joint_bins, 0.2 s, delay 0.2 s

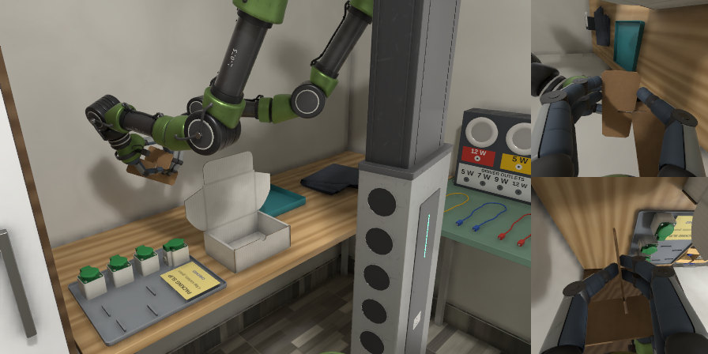R joints -28 23 69 3 -44 -140, 616 145 234, -1 52 -85, -100 2 3, 0, tips 0 -8 145, 12 7 146, -12 7 146. L joints 13 20 80 21 -102 -103, 575 178 288, -3 -87 -50, 8 49 -87, 47, tips 0 33 145, 12 -32 147, -12 -31 147. Torso joints 821. Base. Camera -439 856 653, 62 -70 -35, -76 -65 -3

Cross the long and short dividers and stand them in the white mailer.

128 128 128 128 128 128 0 128 128 128 128 128 128 128 128 128 130 129 119 128 134 123 66 128 128 128 128 128 128 128 128 128 128 128 128 128
